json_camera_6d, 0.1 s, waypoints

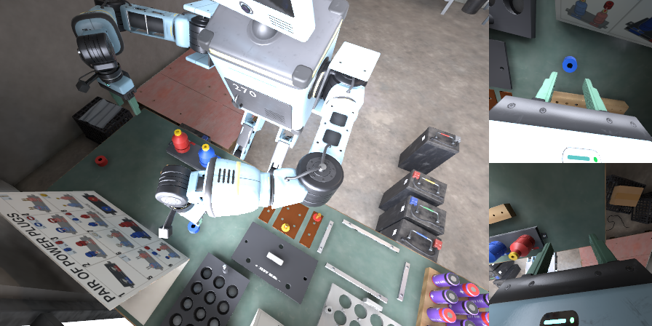R -398 -194 793, -3 53 85, -86 -45 25, 70. L -159 158 682, -4 52 85, -86 -46 24, 49. Base. Camera 754, 3 -53 -85
{"right": {"position": [-0.398, -0.194, 0.793], "rotation": [-0.511, 0.723, -0.466, -0.859, -0.448, 0.246], "gripper": 0.070}, "left": {"position": [-0.159, 0.158, 0.682], "rotation": [-0.516, 0.720, -0.464, -0.856, -0.456, 0.244], "gripper": 0.049}, "base": [0.000, 0.000, 0.000]}

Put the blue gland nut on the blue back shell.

{"right": {"position": [-0.398, -0.195, 0.793], "rotation": [-0.510, 0.723, -0.466, -0.859, -0.448, 0.247], "gripper": 0.070}, "left": {"position": [-0.161, 0.178, 0.703], "rotation": [-0.512, 0.724, -0.463, -0.859, -0.448, 0.249], "gripper": 0.049}, "base": [0.000, 0.000, 0.000]}
